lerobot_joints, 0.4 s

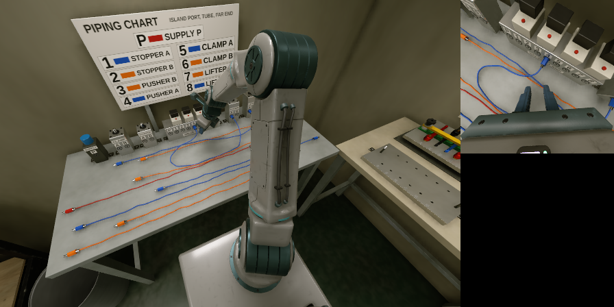R joints 29 26 26 110 9 25 -53, 606 -20 97, 38 21 -90, 60 -80 7, 25. Torso joints 480. Base. Head -24 49. Camera -6 118 638, 60 -27 -76, -41 -91 0
{"j1.pos": 28.8, "j2.pos": 25.6, "j3.pos": 25.7, "j4.pos": 110.2, "j5.pos": 9.4, "j6.pos": 25.3, "j7.pos": -53.2, "grip.pos": 23, "t1.pos": 480.1, "forward.pos": 0.0, "left.pos": 0.0, "turn_left.pos": 0.0, "pan.pos": -24.1, "tilt.pos": 49.2}

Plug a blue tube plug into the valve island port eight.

{"j1.pos": 20.3, "j2.pos": 27.0, "j3.pos": 28.7, "j4.pos": 109.3, "j5.pos": 5.9, "j6.pos": 25.4, "j7.pos": -53.5, "grip.pos": 23, "t1.pos": 480.1, "forward.pos": -0.1, "left.pos": 0.0, "turn_left.pos": 0.0, "pan.pos": -24.1, "tilt.pos": 49.2}
